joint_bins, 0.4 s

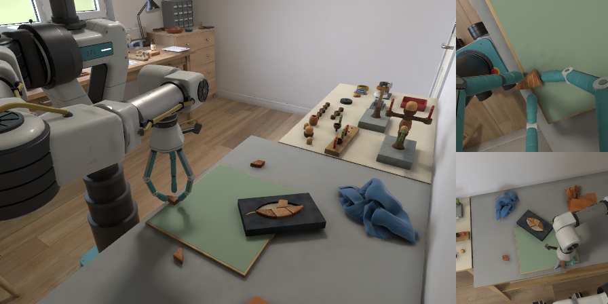R joints 92 28 -94 128 -96 87 -25, 308 -12 36, 0 0 -100, 57 -82 0, 30, tips 0 -21 199, 19 11 199, -19 11 199. Torso joints 284. Camera 754 -455 515, -46 73 -50, 85 53 0

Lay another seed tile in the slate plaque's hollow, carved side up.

126 128 126 127 125 127 128 43 128 128 129 128 128 128 128 128 128 128
